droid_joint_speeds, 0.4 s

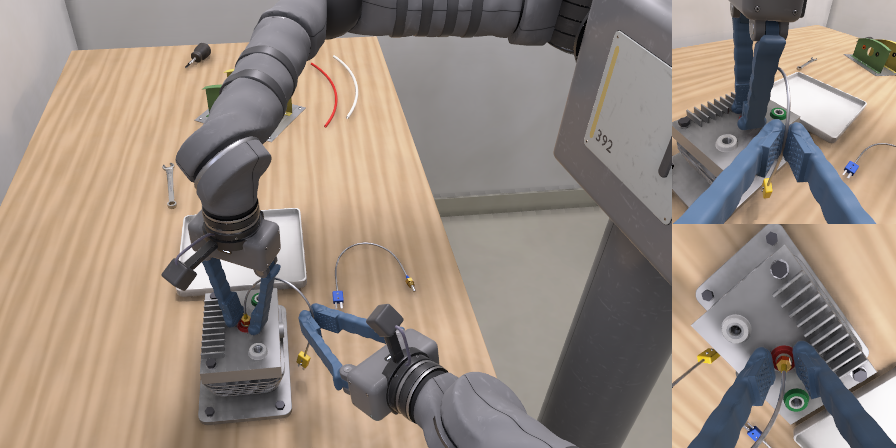R joints 94 17 -100 80 -115 98 -20, 582 -43 89, 0 0 -100, 79 -61 0, 18. L joints 74 55 -103 121 134 9 111, 503 19 126, 43 -87 -24, -90 -44 -1, 0. Camera 610 531 731, -19 -73 -65, -97 26 0

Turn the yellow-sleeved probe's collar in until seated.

[0.00, 0.00, -0.01, 0.00, 0.00, 0.00, -0.03, 0.86, 0.00, 0.00, 0.00, 0.00, 0.00, 0.00, 0.00, 1.00]
